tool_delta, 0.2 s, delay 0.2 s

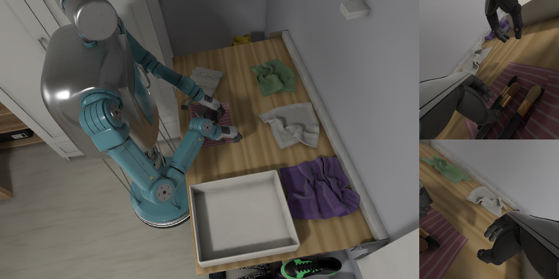R -27 1053 670, -3 99 13, 99 1 14, 31, tips 15 24 124, 22 70 125, 4 70 125. L -96 1096 838, 2 100 0, -99 2 15, 31, tips 15 -25 124, 21 -70 125, 4 -70 125. Base. Camera 1915, -9 84 54, 99 11 0

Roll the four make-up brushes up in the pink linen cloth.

R500500500500500500499t500500500i500500500m500501500 L506519495500500484493t500497500i500503500m500503499 B500500500
